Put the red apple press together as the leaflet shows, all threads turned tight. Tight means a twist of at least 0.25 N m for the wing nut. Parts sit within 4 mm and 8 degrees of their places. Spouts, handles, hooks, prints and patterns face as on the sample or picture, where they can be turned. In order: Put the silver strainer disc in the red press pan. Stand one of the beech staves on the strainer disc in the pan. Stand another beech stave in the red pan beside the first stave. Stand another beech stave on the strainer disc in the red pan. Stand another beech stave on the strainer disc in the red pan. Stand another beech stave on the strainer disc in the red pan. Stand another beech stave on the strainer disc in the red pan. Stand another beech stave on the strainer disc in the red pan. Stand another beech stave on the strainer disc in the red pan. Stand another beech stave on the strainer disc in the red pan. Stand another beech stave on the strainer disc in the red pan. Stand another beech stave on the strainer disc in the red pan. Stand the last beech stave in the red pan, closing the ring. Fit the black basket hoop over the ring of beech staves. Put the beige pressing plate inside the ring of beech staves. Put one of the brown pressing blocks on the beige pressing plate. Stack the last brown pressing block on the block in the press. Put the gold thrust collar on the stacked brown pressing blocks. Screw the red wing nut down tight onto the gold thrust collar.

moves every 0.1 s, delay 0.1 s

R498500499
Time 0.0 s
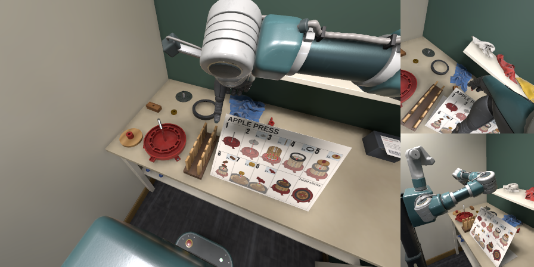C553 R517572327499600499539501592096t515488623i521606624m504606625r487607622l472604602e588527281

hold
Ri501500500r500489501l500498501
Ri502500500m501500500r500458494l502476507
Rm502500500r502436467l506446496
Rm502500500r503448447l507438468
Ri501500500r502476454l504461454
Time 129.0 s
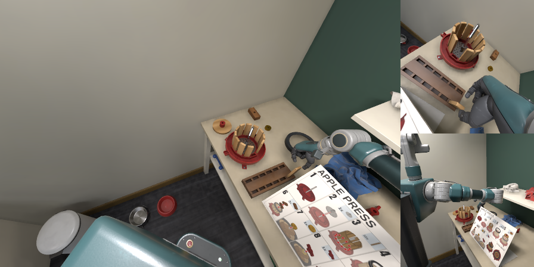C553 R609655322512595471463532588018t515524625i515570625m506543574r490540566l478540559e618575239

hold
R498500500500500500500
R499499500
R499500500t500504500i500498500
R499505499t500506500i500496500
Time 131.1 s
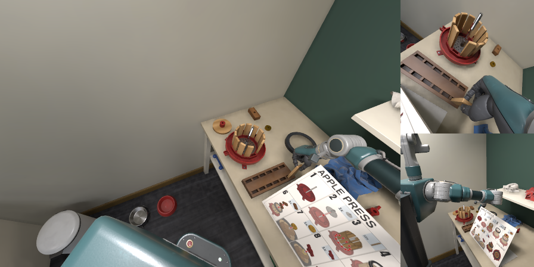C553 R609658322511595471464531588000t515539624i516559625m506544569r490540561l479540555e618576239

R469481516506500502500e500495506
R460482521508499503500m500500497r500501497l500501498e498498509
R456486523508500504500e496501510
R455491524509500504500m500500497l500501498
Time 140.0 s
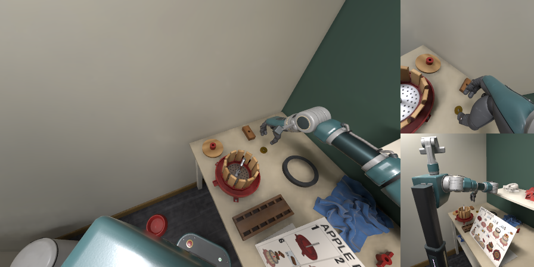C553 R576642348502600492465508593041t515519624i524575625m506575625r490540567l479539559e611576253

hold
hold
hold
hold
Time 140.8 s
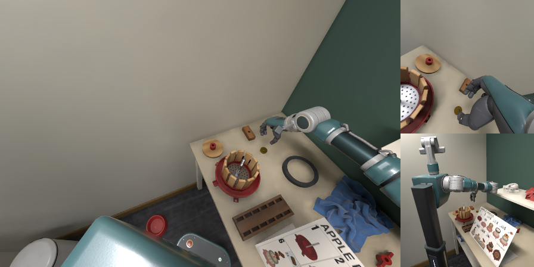C553 R576642349502600492465508593041t515519624i524575625m506575625r490540567l479539559e611577254

R503499489500503500500
R508500477501507500500
R514500462501512500500
R518500451501515500500
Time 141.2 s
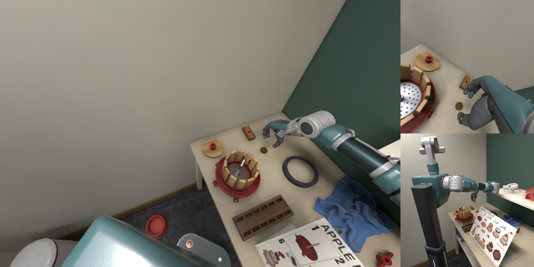C553 R580642340501600493474507596041t515519624i524575625m506575625r490540567l479539559e616576245

R521500446501518500500
R523503447502519500500
R525511453502519500500
R528519460501520500500
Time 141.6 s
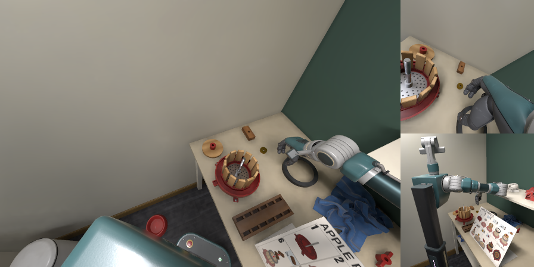C553 R589643320499600496500504600041t515519624i524575625m506575625r490540567l479539559e621574224

R531529471501520500500
R533537482501520500500
R533544492501520499500e496514498
R532546500502519499500e495517506
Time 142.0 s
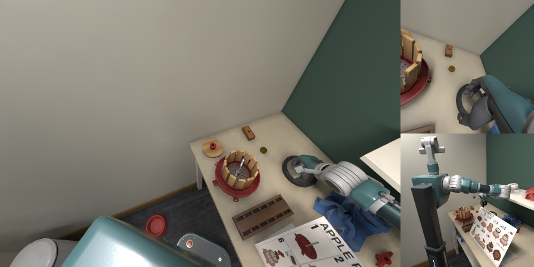C553 R603658312498600497528503596041t515519624i524575625m506575625r490540567l479539559e621577216

R531546504502517499500
R529544504501516499500
R523536503501513499500
R516525502501510499500
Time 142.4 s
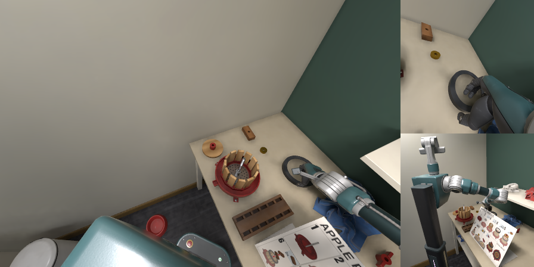C553 R614674313498600499547502588041t515519624i524575625m506575625r490540567l479539559e618584219

R508512502
hold
R499499500
hold
R499500499t500503500i500498500m500497500
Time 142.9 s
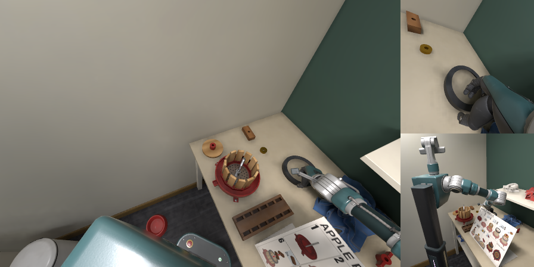C553 R617679314498600500553501585041t515519624i524575625m506575625r490540567l479539559e616588222

R499505500t500505500i500496500m500495500
R498511500500501499500t500505500i500496500
R498514500t500505500i500496500m500495500
R498513499t500504500i500496500m500495500
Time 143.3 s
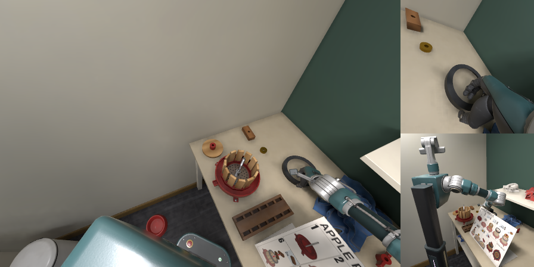C553 R617682314499600500553501585033t515523624i524572625m506571625r490540567l479539559e616590222

R499509499t500504500i500496500m500495500
R498506500t500504500i500496500m500495500
R499503500t500504500i500496500m500495500
Rt500504500i500496500m500495500
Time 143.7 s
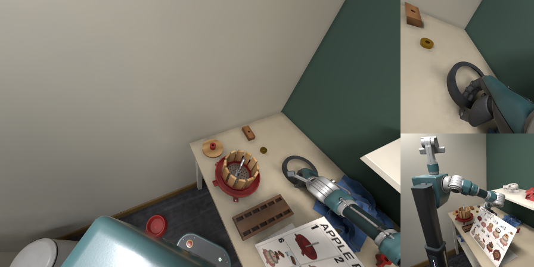C553 R617686314499600500553501585021t515529624i524566625m506564625r490540567l479539559e614593224

Rt500504500i500496500m500495500
Rt500504500i500496500m501500500
Rt500505500i500496500
Rt499500500i500495500m500501499
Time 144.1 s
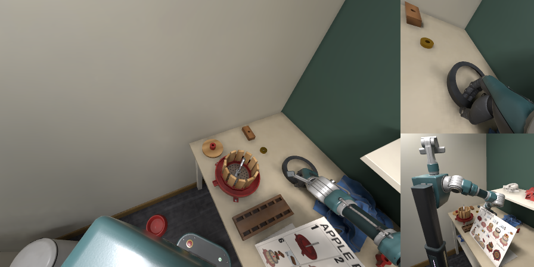C553 R617686314499600500553501585015t516532625i524562625m507563626r490540567l479539559e614593223

R499499499t500504499i500498500m500496499r500500499
Rt501511496i499495498m499492497r500500497l500500499
Rt502520493i498492497m499490496l500500497
R499497499t502521492i498491496m499490496r500500497
R499489500t502519493r500500497
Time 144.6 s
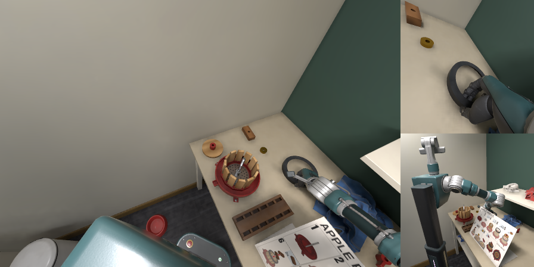C553 R617686314499600500553501585010t515535624i523561625m506560625r490540564l479540557e614593223

R498478500t502516494i499490496r500500497l501501498
R495465499501499500500r500500497l501501498
R489455497501498500500i499488496m500490495r500500497l501501498
R482449494501497499500l500500498e511474485
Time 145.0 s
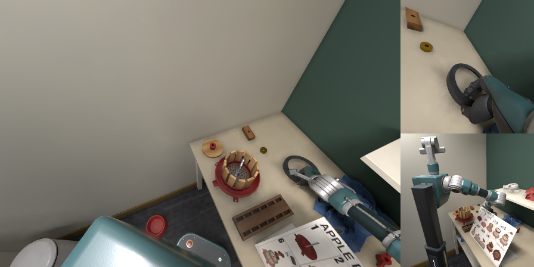C553 R616679313499600499553501585010t515536623i523562625m506561626r490540561l479540555e616589221

R474449490501496500500r500501497l500500498e510474484
R468451488501495500500e507479484
R465454488501495500500t502515495l500501498e506481484
R465454488501494500500r499501498
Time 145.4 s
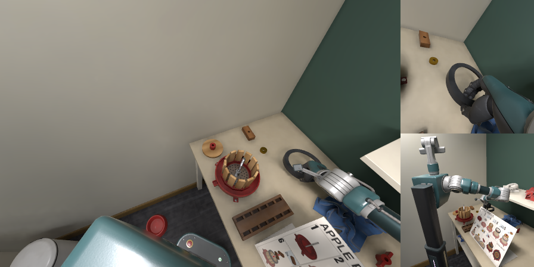C553 R606657310499600500548500588010t515536623i524562625m507560625r491541558l479540553e620577213

R467454487501494500500
R473457489501493500500
R480462491501492500500r500502499
R488470495501491500500
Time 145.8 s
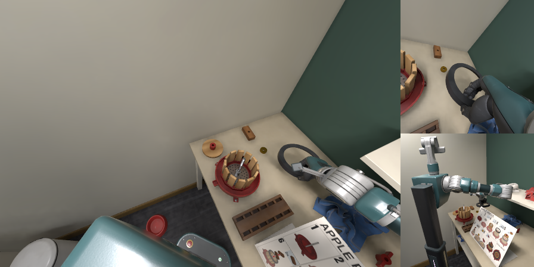C553 R594639305499600501539500592010t515536623i524562625m507560625r490542556l478541551e622571209

R489479497501490500500
R477488500502488501500
R460495501502484501500
R448501502502482501500
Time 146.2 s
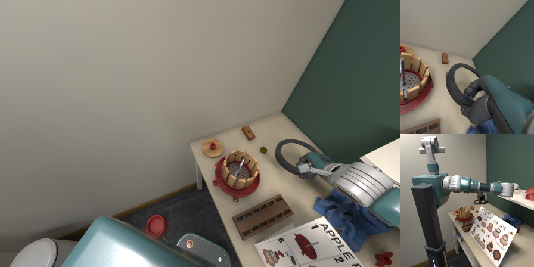C553 R589632304498600502527499596010t515536623i524562625m507560625r490543556l478541551e622569207

R443504502502481501500e499511519
R442505501502481501500
R443506499502481501500
R450512498502482502500
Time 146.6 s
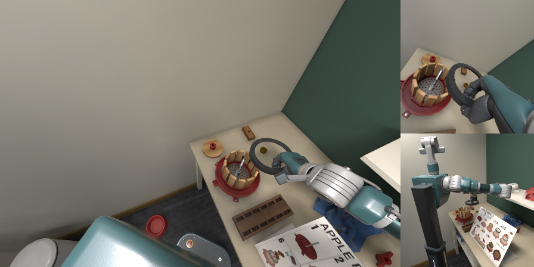C553 R567633305496600503501497600010t515536623i524561625m507560625r490543556l478541551e622574215

R461518499502483502500
R476522499502486501500
R488520499502490501500
R495512499501494501500
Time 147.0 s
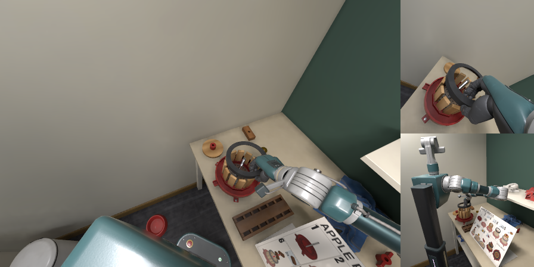C553 R551640304493600503478495597009t515536623i524561625m507560625r490543556l478541551e620581222

hold
R499499500501500500500
hold
hold
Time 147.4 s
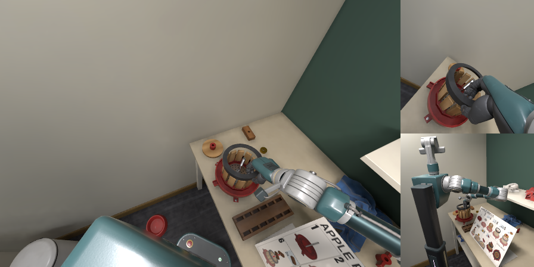C553 R550644304493600503473495596010t515536623i524561625m507560625r490543556l478541551e619582222

R500502499500500501500
R502505499t504515495
R502507499500500501500
R501507499500500501500
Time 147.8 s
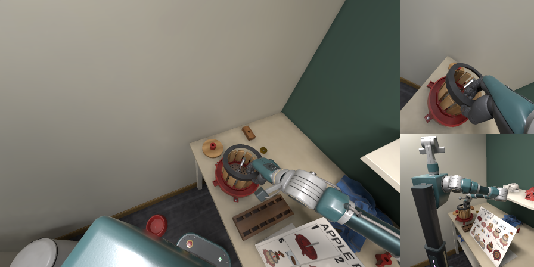C553 R551645304492600503473495596010t516536623i524561625m507560625r490543556l478541551e619582222

R499506499
R498506499
R498506499
R499506499
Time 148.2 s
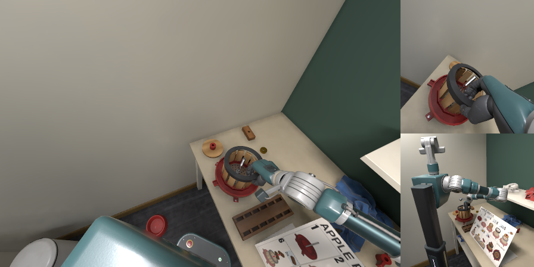C553 R551649304491600502473496596009t517536623i524561625m507559625r490543556l478541551e619583221

R499506500
R499505500
R498503500t501515495i498488496
hold
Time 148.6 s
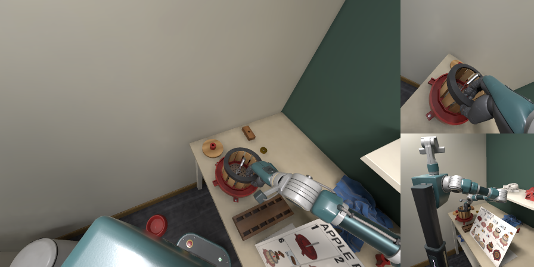C553 R551651304491600502473496596009t517536623i524561625m507559625r490543556l478541551e618584222

hold
hold
hold
R498500499
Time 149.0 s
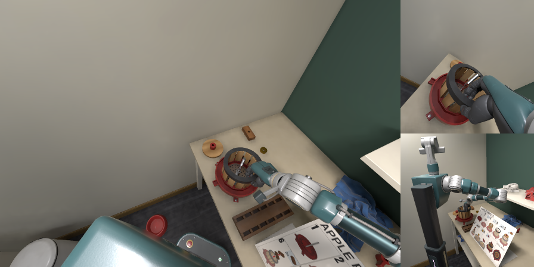C553 R551651304491600502473495596009t516535623i524561625m507559624r490543556l478541551e618585222

R497500499
hold
hold
R498499499
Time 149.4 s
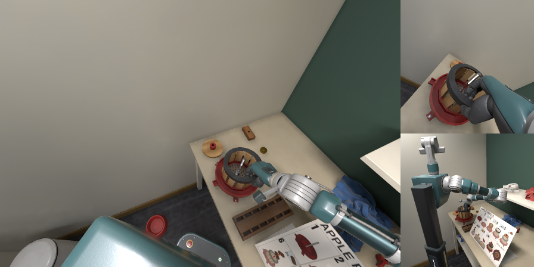C553 R551651304491600502473495596009t516535624i524561625m507558624r490543556l478541551e618585222

hold
R498500499500500500500t502512497i498491497m499494498
R498500501t501504499i499497499m500498499
Rt500499500i500501500m500501500
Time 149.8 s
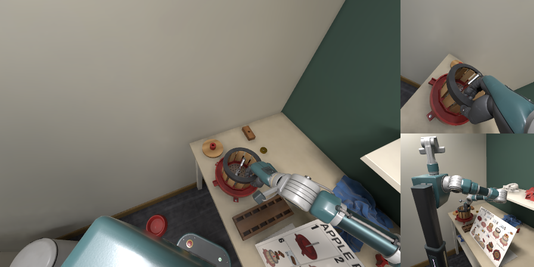C553 R551651304491600502473496596010t516535624i523561625m506558624r490543556l478541551e618585222

R498501502i501501500
R497502502t500499500i500502500m500502500
R496505502t500499500i500502500m500503500
R497508501i500502500
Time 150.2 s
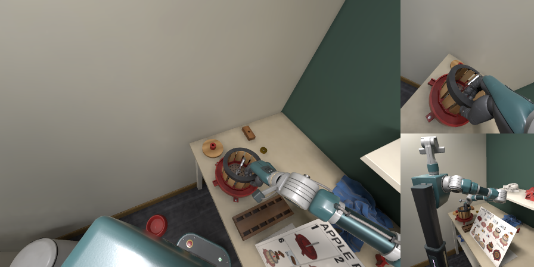C553 R550652305491600502473496596013t516533624i524563625m507559623r490543556l478541551e618585223

R498509500t500499499i500501500m501504502
R498509499m501506504e500500501
Rt501500499i500499500m501508505
Rm501510507
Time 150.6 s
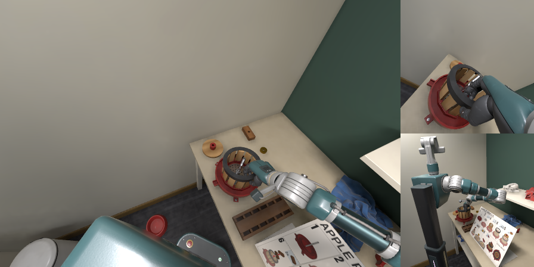C553 R550653307491600503473494596015t515531624i524564625m506556620r490543556l478541551e617586224

Rt501501500m501511507
Rt500502500m501512508
Rm502513508
R498505497m502515509
R498502497m502516509
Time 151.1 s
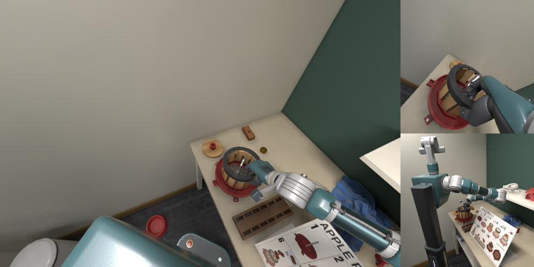C553 R550653307492600504473494596014t516531624i524564625m506558621r490543556l478541551e618586225

R498501497m502516509
R498502497m502516507
R498499498m500497498
R498497498m499490495
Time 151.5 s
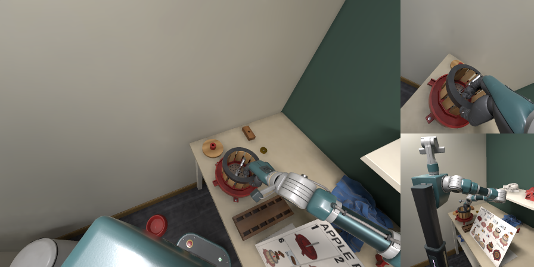C553 R550653305491600502473496596022t516531624i524564625m508573629r490543556l478541551e618585223

hold
R499499499m499495497
hold
hold
Rm500499500
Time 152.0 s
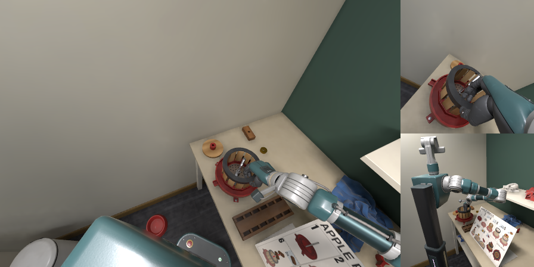C553 R550652305491600502473495596017t516532623i524564625m507563624r490543556l478541551e618585223

hold
R499499499t500492501i500506500m500506500r500499502l500499502
R499497499t500484501i500512500m499514500r500498506l500499503
R498491499t499480500i500516500m499520500r500498504
R496484498t499487500i500512500m499513501r500497504l501499505
R491482496r500498504
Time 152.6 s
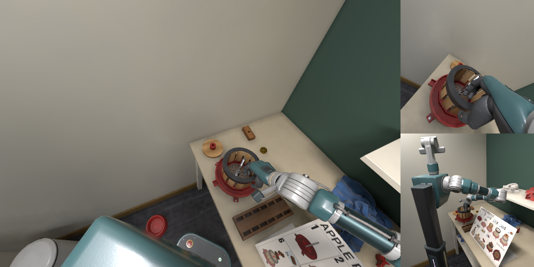C553 R550651305491600502473495596041t516519624i524574625m506575625r490541560l478540554e618585223

R482485494l500499504
R473490502499500501500l500499502
R466492516497500502500r500500502l500500502
R464494531496500502500e484514548
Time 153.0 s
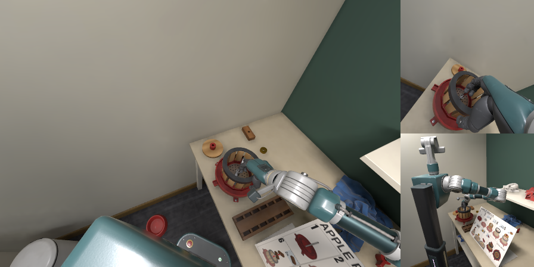C553 R542644305490599501473496596054t515512624i524581625m506581625r490539564l479539559e616587231

R465498539496500502500r500501501e480511553
R469502543496500502500r500501501
R472504544496500502500
R474506545496500502500
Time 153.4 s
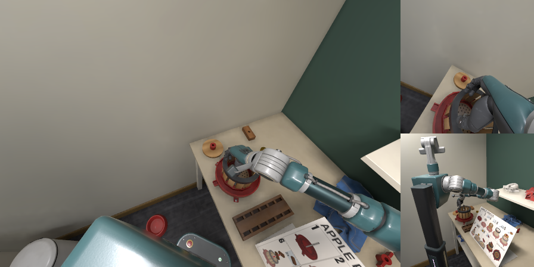C553 R529644321487599495473501596054t515512624i524581625m506581625r490540566l479539560e607591251

R475510546496500502500
R479516546496500503500
R485523543497500503500
R491530540498500503500
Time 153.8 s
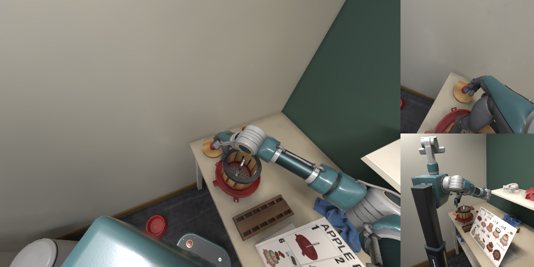C553 R521648337484598489472506596054t515512624i524581625m506581625r490540566l479539560e597593264

R495536537498499502500
R498539536498499502500e469507521
R499539535498499502500
R499534532499500502500
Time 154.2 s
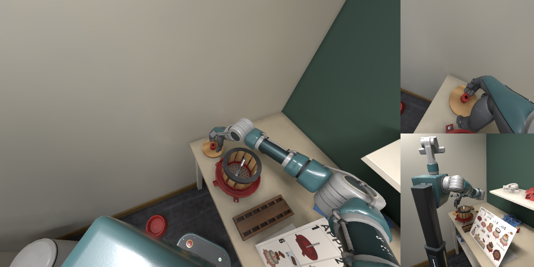C553 R518662353481597484471510595054t515512624i524581625m506581625r490540566l479539560e585597273

R499528524499500502500
R500518515
R500508506
hold
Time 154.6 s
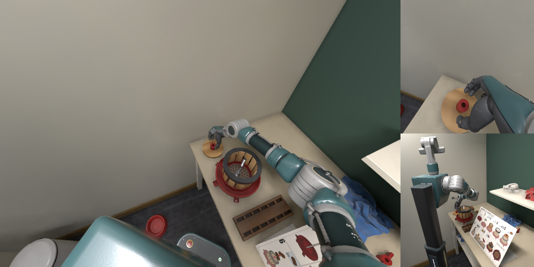C553 R518673363478596482470511595054t515512624i524581625m506581625r490540566l479539560e573600279

hold
hold
hold
R499500499
R499500498
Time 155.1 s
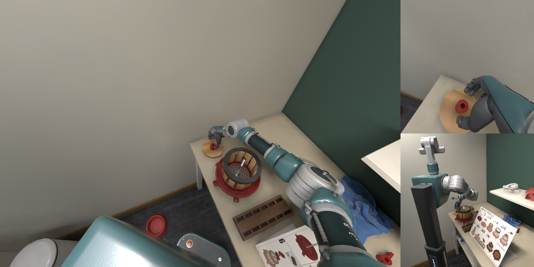C553 R518674364478596483470510595054t515512624i524581625m506581625r490540566l479539560e572600279

hold
hold
hold
R499505499t500503500i500497500m500497500
R499511499500499500500t500505500i500495500m500495500
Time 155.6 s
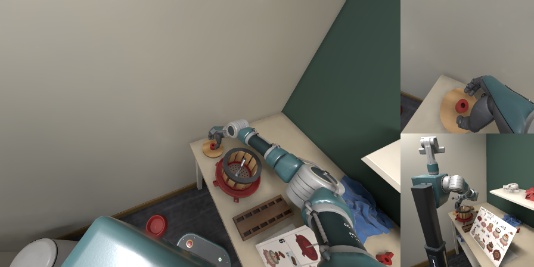C553 R518675364478596483470510595053t515513624i524580625m506581625r490540566l479539560e572600279

R499514499t500505500i500495500m500495500
R499513499t500504500i500495500m500495500
R499510499t500504500i500495500m500495500
R498506499t500504500i500495500m500495500
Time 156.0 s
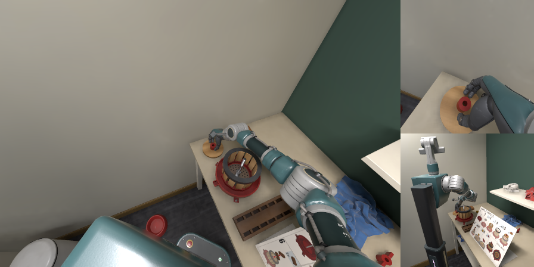C553 R519680364478596482470511595042t515518624i524575625m506575625r490540566l479539560e569602279

R499503499t500504500i500495500m500495500
R499501499t500504500i500495500m500495500
Rt500504500i500495500m500495500
Rt500504500i500495500m500495500
